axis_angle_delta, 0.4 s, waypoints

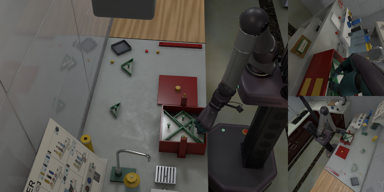R 324 275 94, 39 -10 -91, 25 97 0, 4, tips 16 33 124, 17 59 125, 7 45 63, -11 43 56, -22 42 50. Base. Camera 483 1166 1363, 7 -64 -76, -99 -11 0

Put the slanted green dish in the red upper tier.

position: 0.0 0.0 -0.6; rotation: 0.15 -0.04 -0.99 0.4; gripper: 0.0; thumb: 0.1 0.8 -0.2; index: 0.0 -0.8 -0.2; ring: 0.1 -0.1 0.0; little: 0.0 0.0 0.0
base: 0.0 0.0 0.0
